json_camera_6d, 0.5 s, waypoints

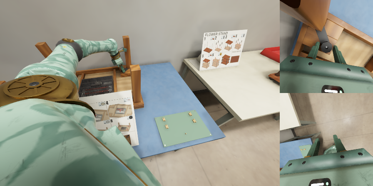R 582 182 94, 18 55 82, 22 79 -58, 45. L -146 -202 790, 23 54 81, 42 69 -58, 45. Base. Head 48 50. Camera 546, 0 -64 -77
{"right": {"position": [0.582, 0.182, 0.094], "rotation": [0.958, -0.285, -0.021, 0.221, 0.785, -0.579], "gripper": 0.045}, "left": {"position": [-0.146, -0.202, 0.790], "rotation": [0.875, -0.479, 0.065, 0.423, 0.694, -0.582], "gripper": 0.045}, "base": [0.000, 0.000, 0.000], "head": [0.836, 0.871]}

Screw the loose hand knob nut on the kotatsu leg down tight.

{"right": {"position": [0.582, 0.183, 0.094], "rotation": [0.958, -0.284, -0.021, 0.221, 0.785, -0.579], "gripper": 0.045}, "left": {"position": [-0.144, -0.202, 0.789], "rotation": [-0.082, -0.903, 0.422, 0.997, -0.071, 0.043], "gripper": 0.045}, "base": [0.000, 0.000, 0.000], "head": [0.836, 0.871]}
